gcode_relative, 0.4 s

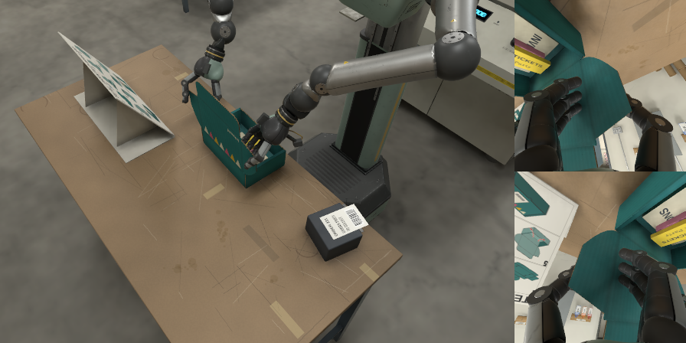R 682 -136 171, 63 18 -76, -54 80 -26, 55, tips 0 -37 145, 23 36 146, 0 36 146, -23 36 146. L 691 141 175, 62 -22 -75, 60 76 27, 56, tips 0 38 145, 23 -36 146, 0 -36 146, -23 -36 146. Base. Camera 1143 722 1053, -39 -47 -79, -78 63 1

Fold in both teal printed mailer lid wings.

T1 G91 G1 X-10.5 Y9.2 Z7.3 A11.3 B4.7 C-14.0 S54.8
T2 G91 G1 X-10.2 Y-8.9 Z6.7 A-11.3 B5.1 C13.8 S56.3
